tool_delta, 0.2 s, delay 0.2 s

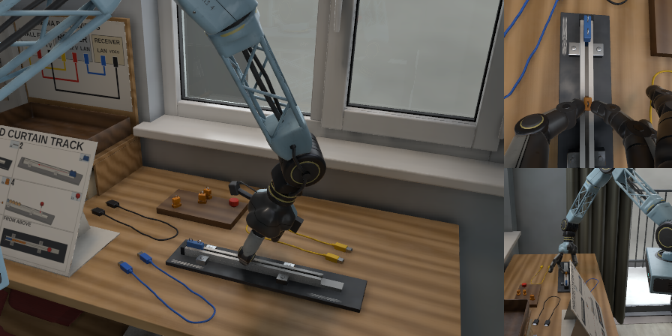R 4 614 886, -33 92 22, 39 -8 92, 6, tips 0 -17 175, 30 94 176, 0 13 178, -30 95 177. Camera 666, 1 42 91, 100 -1 0

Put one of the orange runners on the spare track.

R570496530500500500494t500510496i500500500m500483493r500500499
